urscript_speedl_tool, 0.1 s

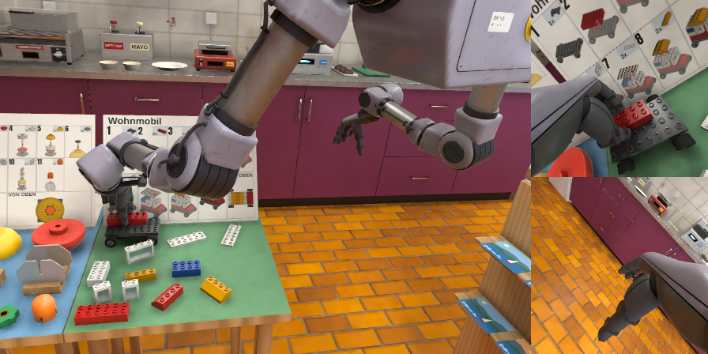R 315 448 1223, 0 100 0, -52 0 86, 96, tips 15 -12 123, 26 105 124, 5 106 125, -16 106 122, -40 102 103. L -320 544 856, 4 100 6, 20 5 -98, 25, tips 14 -22 124, 22 -61 126, 5 -62 125, -12 -42 56, -28 -40 51. Base. Camera 597, 3 43 90, 100 -7 0

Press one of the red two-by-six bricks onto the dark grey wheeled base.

speedl(in_tool([0.000, 0.000, 0.000, 0.00, 0.00, 0.00]), a=5) # right
rq_move(0) # right
set_thumb([0.000, 0.000, 0.000]) # right
set_index([0.000, 0.000, 0.000]) # right
set_middle([0.000, 0.000, 0.000]) # right
set_ring([0.000, 0.000, 0.000]) # right
set_little([0.000, 0.000, 0.000]) # right
speedl(in_tool([0.000, 0.000, 0.000, 0.00, 0.00, 0.00]), a=5) # left
rq_move(228) # left
set_thumb([0.000, 0.000, 0.000]) # left
set_index([0.000, 0.000, 0.000]) # left
set_middle([0.000, 0.000, 0.000]) # left
set_ring([0.000, 0.000, 0.000]) # left
set_little([0.000, 0.000, 0.000]) # left
set_base([0.000, 0.000, 0.00])
